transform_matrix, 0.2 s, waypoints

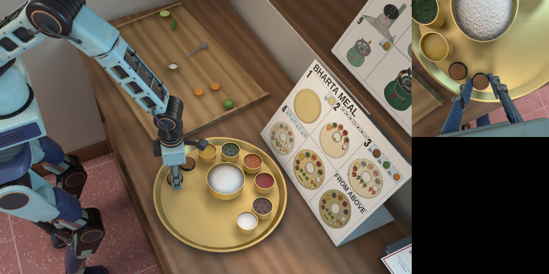R 397 -308 26, 0 1 -100, -27 -96 -1, 45. Base. Camera 181 -1020 1151, 25 56 -79, 91 -41 -1
matrix: 0.964 -0.265 0.004 0.397 -0.265 -0.964 0.012 -0.308 0.000 -0.012 -1.000 0.026; gripper: 0.045
base: 0.000 0.000 0.000

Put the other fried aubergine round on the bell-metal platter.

matrix: 0.964 -0.265 0.003 0.397 -0.265 -0.964 0.012 -0.308 0.000 -0.013 -1.000 0.026; gripper: 0.056
